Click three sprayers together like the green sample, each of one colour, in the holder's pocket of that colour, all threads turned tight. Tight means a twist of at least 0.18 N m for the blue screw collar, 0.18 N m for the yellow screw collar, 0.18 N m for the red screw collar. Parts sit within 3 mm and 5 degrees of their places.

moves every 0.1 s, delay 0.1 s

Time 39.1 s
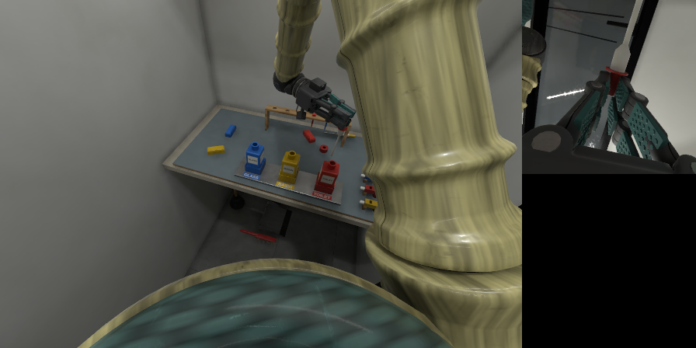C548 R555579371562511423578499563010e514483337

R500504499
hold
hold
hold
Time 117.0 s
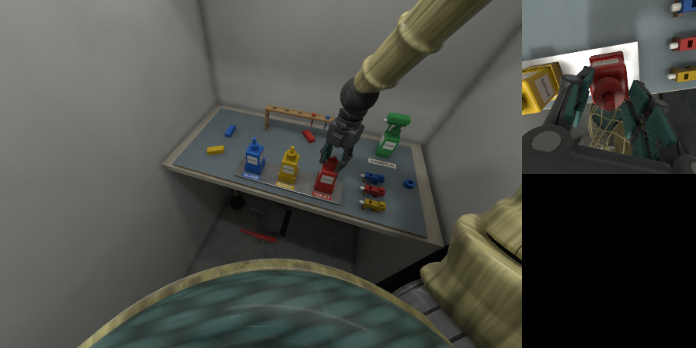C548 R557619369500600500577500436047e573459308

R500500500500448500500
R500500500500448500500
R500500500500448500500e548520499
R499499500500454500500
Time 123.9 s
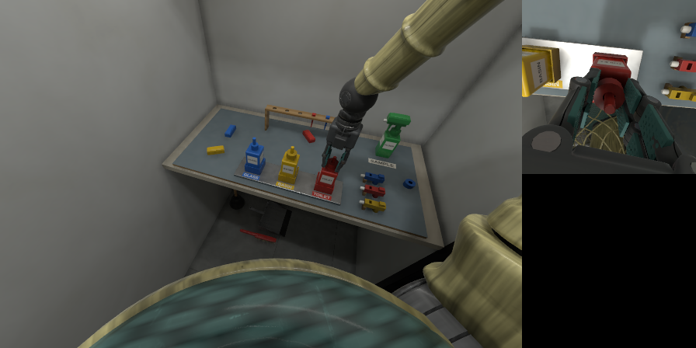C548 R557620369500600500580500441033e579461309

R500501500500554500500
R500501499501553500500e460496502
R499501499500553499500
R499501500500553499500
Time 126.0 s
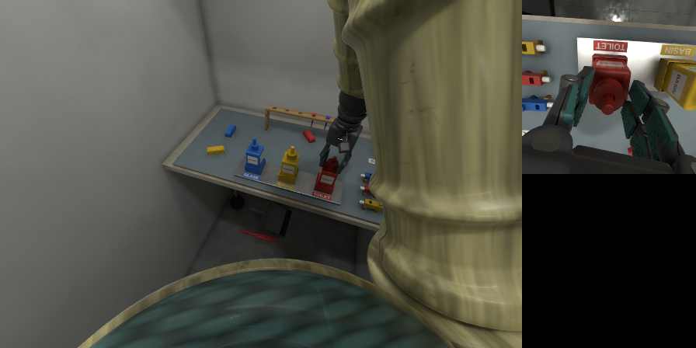C548 R557620369500600500416500555047e508468314

R500500499500501500500
R500500499500499500500
R499500500500484500500
R500499500500467500500
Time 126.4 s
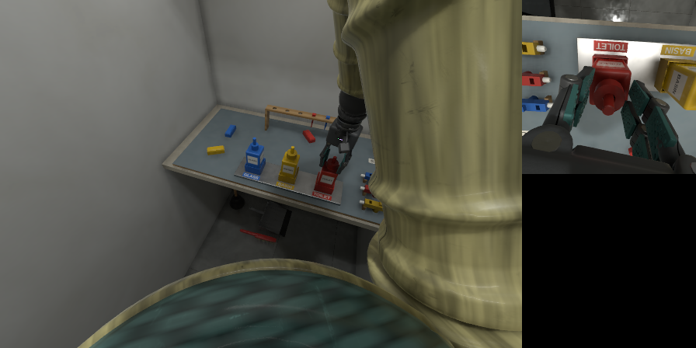C548 R557621369500600500416500554047e508468314

R500499500500455500500e542484496
R500499500500449500500
R500500500500446501500
R500500500500445501500
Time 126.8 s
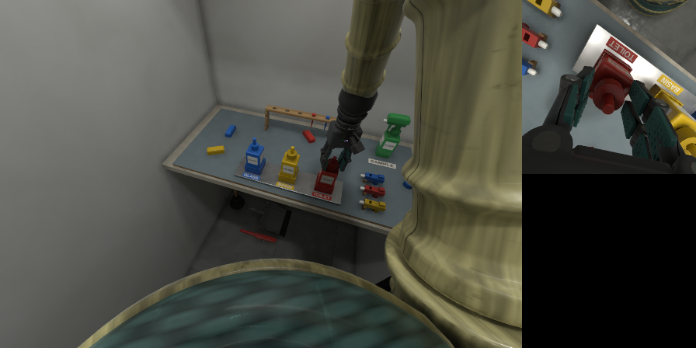C548 R557621369500600500400500495047e524462313

R499500500500446500500e544493496
R499499500500446500500
R500499499499446500500
R500499500500446500500
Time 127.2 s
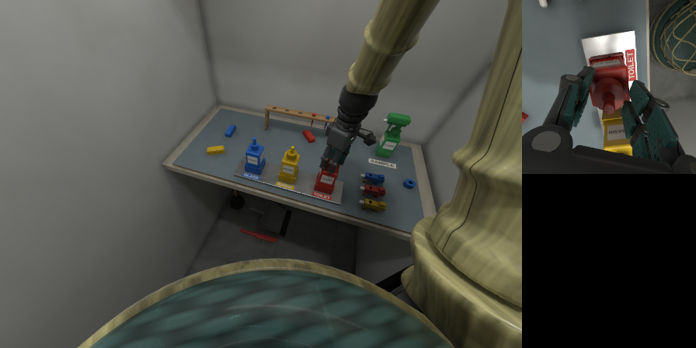C548 R557620369500600500436500423047e543458311

R500500500500446500500e543500498
R500500500500445500500
R500500500500446500500
R499500500499446500500
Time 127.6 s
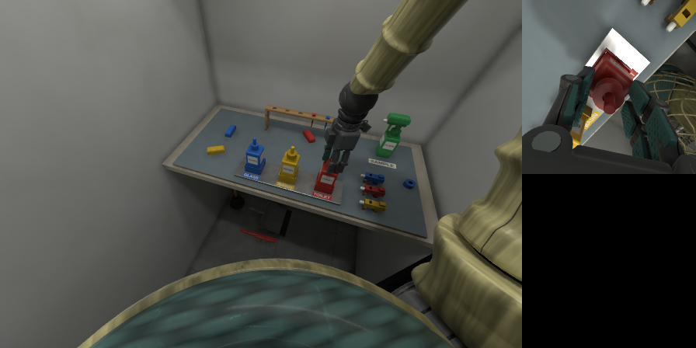C548 R557620369500600500513500401047e561458310

R499500499499447500500e545508499
R500500500500447500500
R501499500500453501500
R500499500500462500479
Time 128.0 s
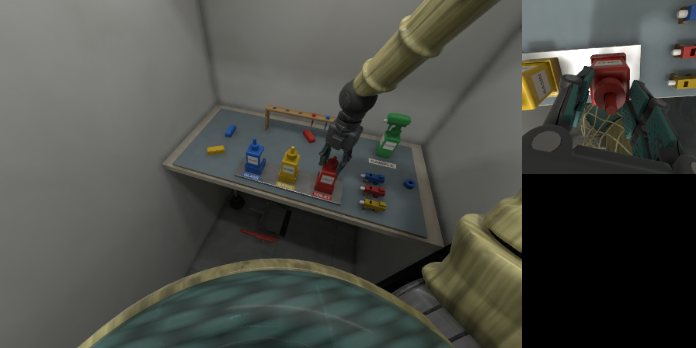C548 R557621369500600500582500442047e580461309

R499500500500479500500
R499501500500495500500
R499501499500514500500e490497502
R499501499500530500500
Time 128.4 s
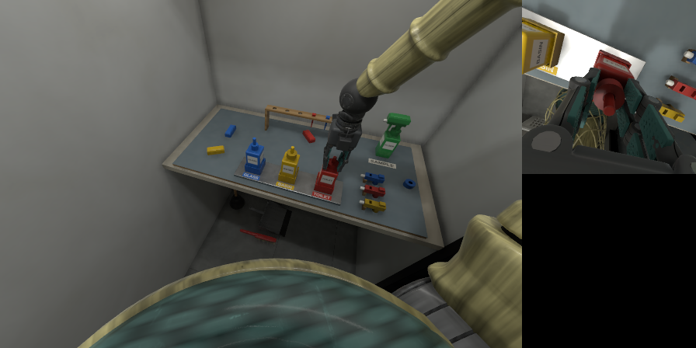C548 R557621369500600500597500475034e588464309

R499501499500542500500
R499501500500549500504e462492502
R499501500500551500500
R500501500500552500500
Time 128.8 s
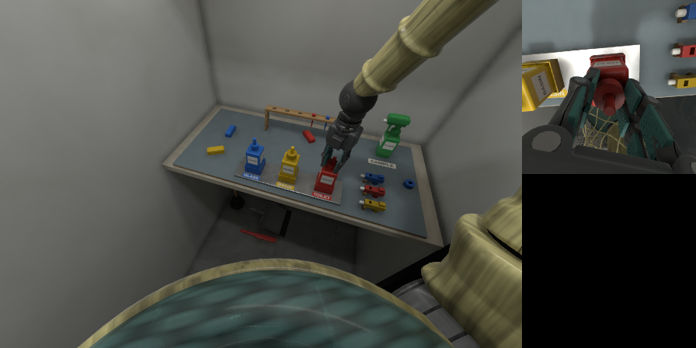C548 R557621369500600500568500427034e575460310

R500501500500552500500
R499501500500551500500e462498503
R499502500500552499500
R500502500500549499500e463500503
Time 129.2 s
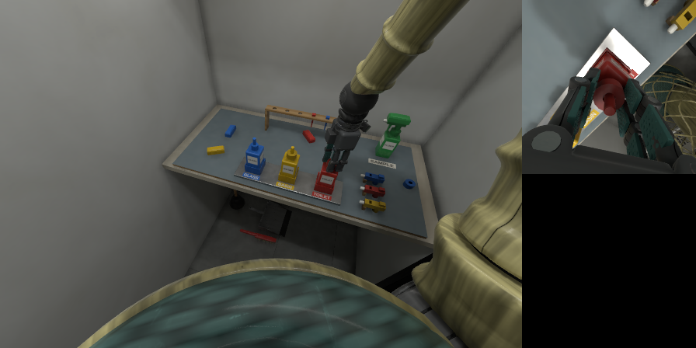C548 R557621369499600500497500400034e558458310

R500502499500540499500
R500502499500531499500
R500502500500524500500
R500502500500519500500
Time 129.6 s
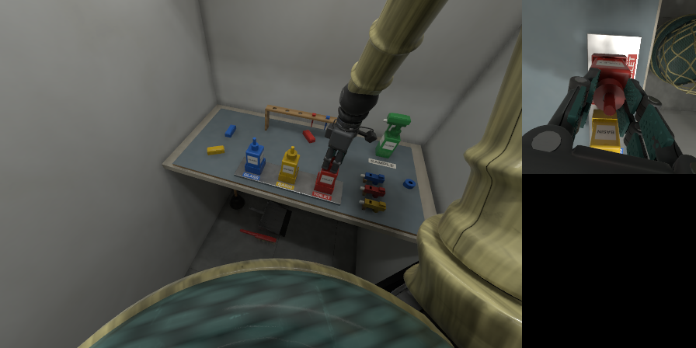C548 R557621369499600500440500420034e545459311

R500502500500517500500
R499501499500516500500
R499501499500513499500
R500500500500498500500
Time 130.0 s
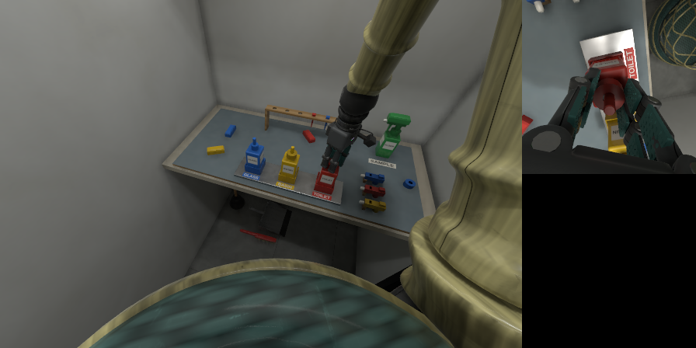C548 R557621369499600500423500437034e539459311

hold
hold
hold
hold
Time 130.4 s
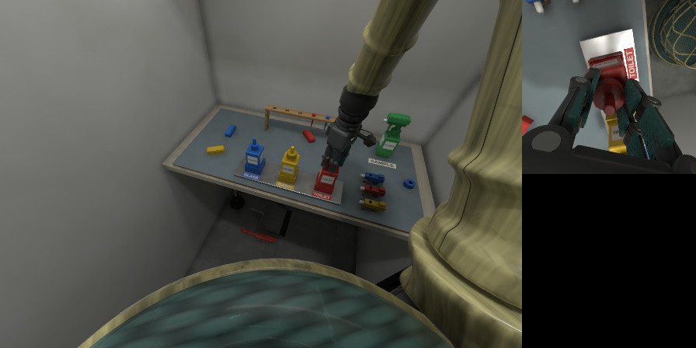C548 R557621369499600500424500435033e540459311

R499500500500500500518
hold
hold
R500499500
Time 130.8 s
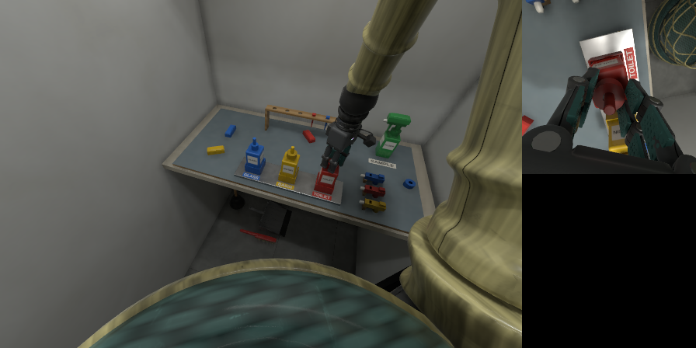C548 R557621369499600500424500435045e539459312

hold
hold
hold
R499488499
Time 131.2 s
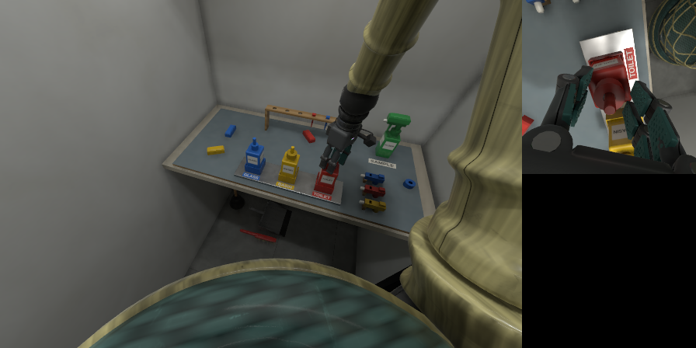C548 R557621369499600500424500435052e540459311

R501475499500500500509
R507464499
R516462500500502500500e501487470
R533472502500504500500e512491482
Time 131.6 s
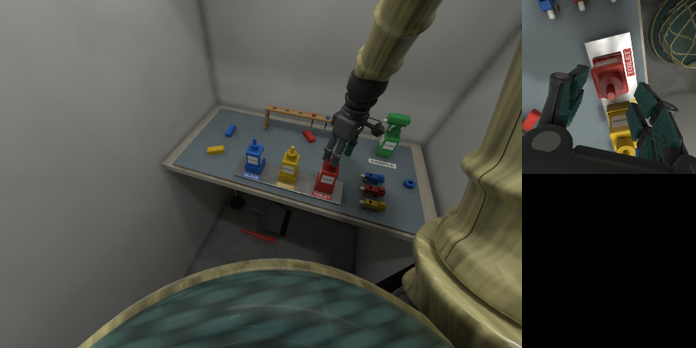C548 R560609369499600501424500436061e538455303

R549486502500506500500e522497496
R559495502499507500500e529501505
R563499503499508499500e531504510
R564500502500508499500
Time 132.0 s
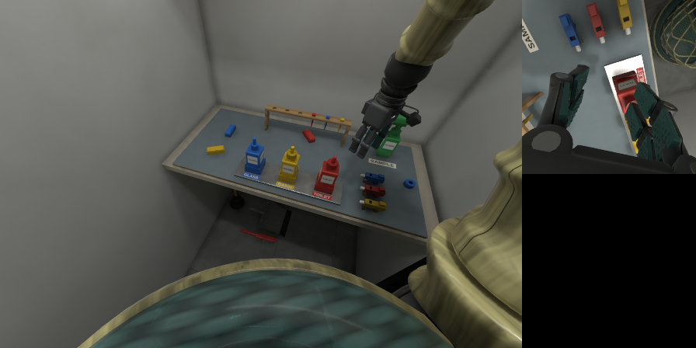C549 R581603370499600500418499443061e547453299

R563500502500508499500
R564501501500508499500
R565503502500508499500e534509513
R563510502500508499500e537512515
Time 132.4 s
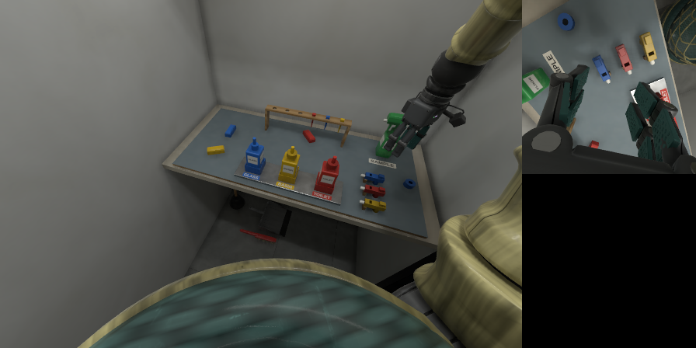C548 R609603370499600500412499453061e562455303

R560519502500507498500e538517519
R554532502500506498500e539522525
R545543502500505499500
R531551501500504499500
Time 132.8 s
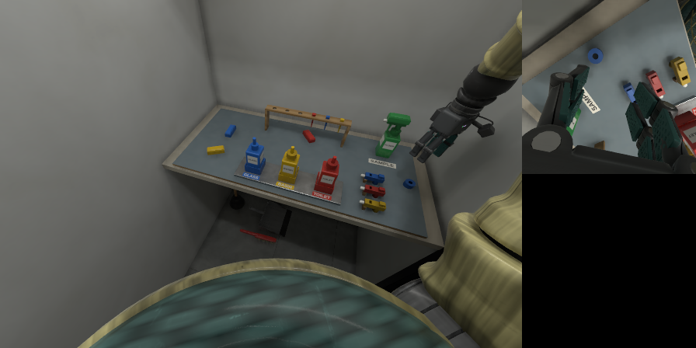C548 R634613371499600500407499462061e580463311

R519553500501503499500
R508543500
R502529499
R500515499
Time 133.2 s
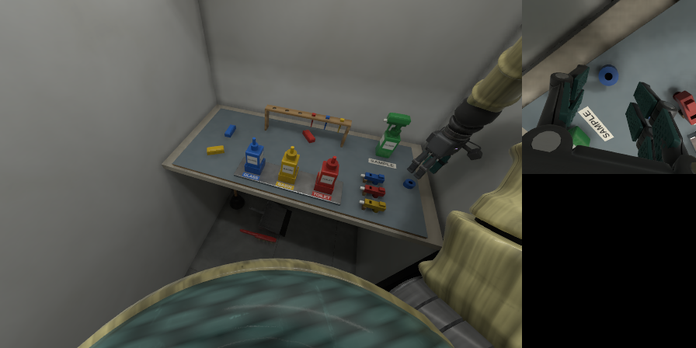C549 R641633371499600500406500466061e593475322

hold
hold
hold
hold
R499510501e506506504
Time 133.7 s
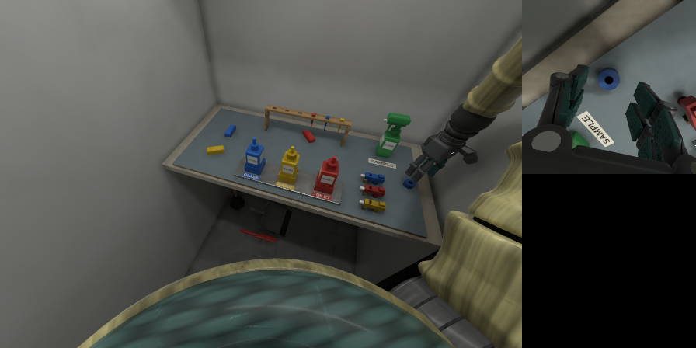C548 R641636371500600501406500466061e595477325

R499521501e511513510
R499529501e513518514
R500530501e513519514
R499523500e510516510
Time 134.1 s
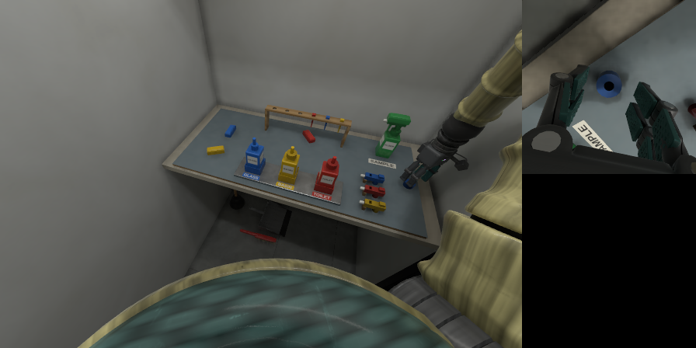C549 R641646372500600500406500466061e598482328

R499513499500500500500e507510506
R499505499e504504503
Re502501501
hold
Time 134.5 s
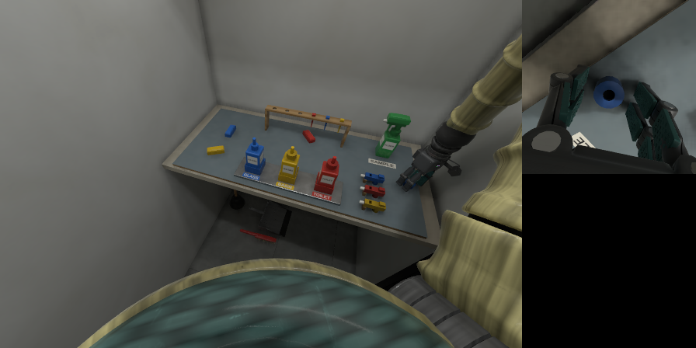C548 R641651372500600500406500466061e602487332

R500499500500500500466
hold
hold
hold
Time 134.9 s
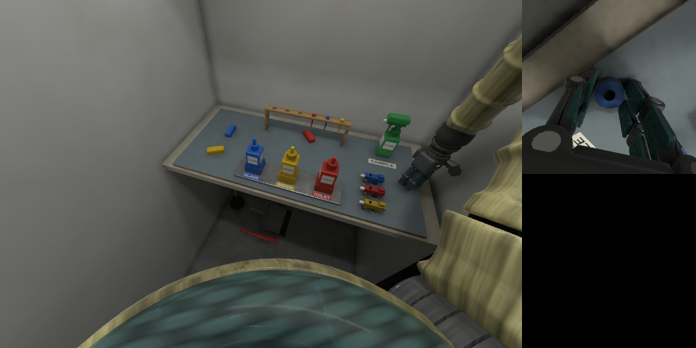C548 R641651372500600500406500466034e602487332

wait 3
R499500499500500500504
hold
hold
R500500500
hold
hold
R499488500
R499473500
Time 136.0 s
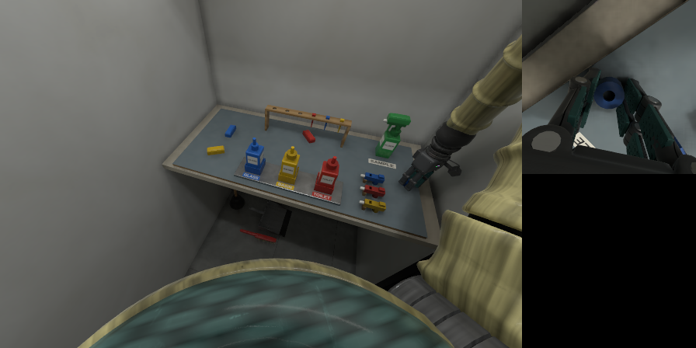C549 R641651372500600500406500466034e602487332

R495456500500497500500
R488445500500492500500e476467472
R477442502500482500500e473464467
R467447504499473500500e475467466
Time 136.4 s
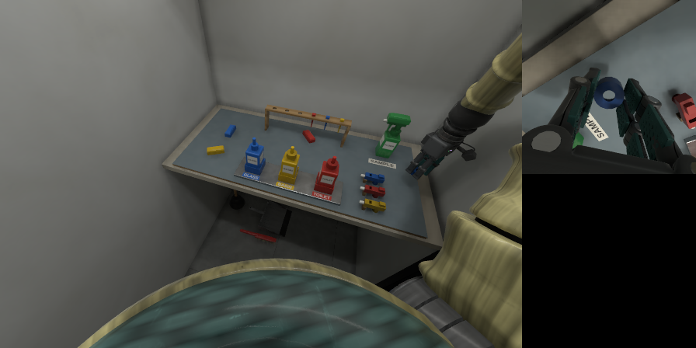C548 R638631372500600501410500457034e594475323

R457460506499464500500e481473469
R449473507499458500500e489481473
R446484508499456500500e496487479
R445490508500455501500e501492484
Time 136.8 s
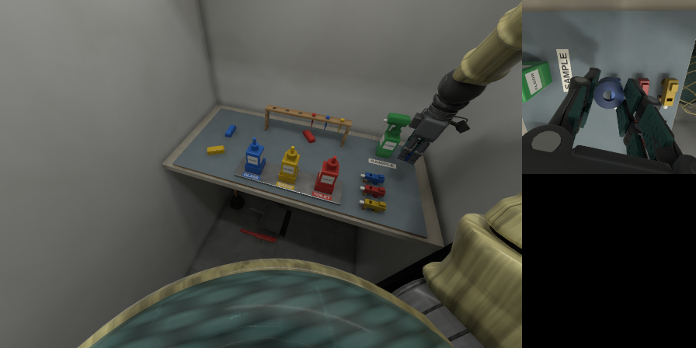C548 R619615375500600500446501416034e585463310

R444494507500454501500e504495487
R446495507500455501500
R445494507499454501500
R445493508499454501500
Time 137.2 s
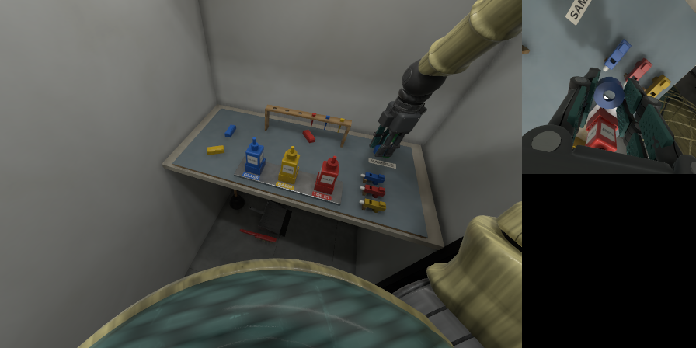C548 R595612378500600500512500401034e585460304

R445494508500455501500e512503499
R444494507500455501500e515506502
R445494507500454501500
R445494508500455501500
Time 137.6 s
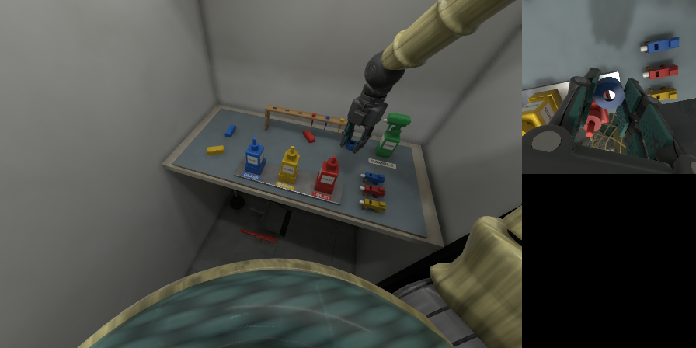C548 R571609382501600500572499431034e587461304

R444494508500455501500
R445495507499455501500e513514518
R446495507499455501500e513517521
R446495508499455502500e508517523
